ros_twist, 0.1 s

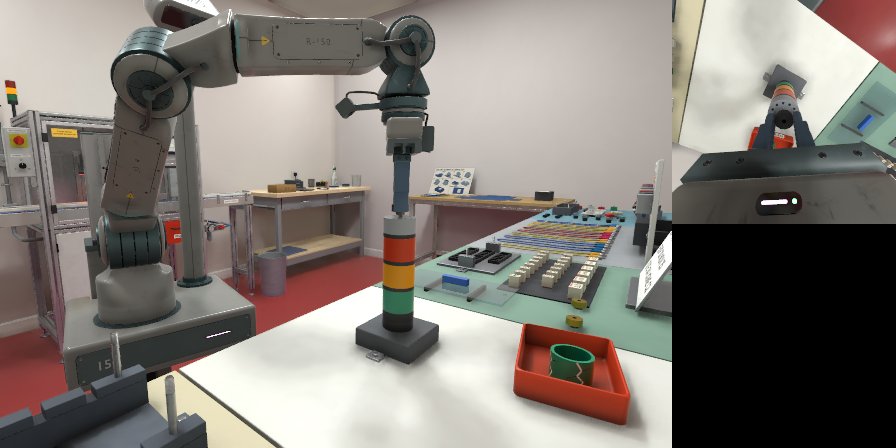R 509 321 231, 0 0 -100, -74 68 0, 26. Camera 903 -83 286, -80 57 -16, 58 81 -1

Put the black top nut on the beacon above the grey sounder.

twist: {linear: {x: 0.000, y: 0.000, z: 0.000}, angular: {x: 0.01, y: 0.00, z: -1.94}}
gripper: {position: 0.000}
